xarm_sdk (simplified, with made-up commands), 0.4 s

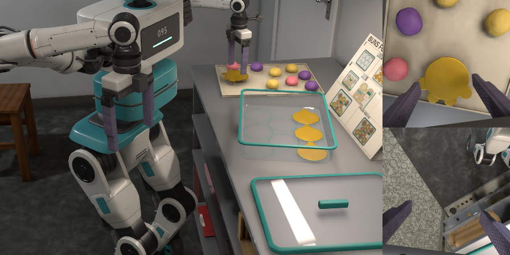R 324 -391 271, 0 0 -100, 0 100 0, 128. L 140 536 67, 0 0 -100, 82 -57 0, 97. Base. Camera 1018 -1239 901, -46 74 -49, 85 53 0
right.set_servo_cartesian([324.4, -391.4, 270.6, 180.0, 0.0, 180.0])
right.set_gripper_position(850)
left.set_servo_cartesian([139.5, 536.2, 67.0, 179.9, 0.0, 54.9])
left.set_gripper_position(646)
base.move(0.0, 0.0, 0.0)

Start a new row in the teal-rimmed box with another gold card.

right.set_servo_cartesian([324.3, -391.4, 270.6, 180.0, 0.0, 180.0])
left.set_servo_cartesian([141.4, 534.3, 46.1, 180.4, 0.0, 50.2])
left.set_gripper_position(686)
base.move(-0.2, 0.0, 0.0)
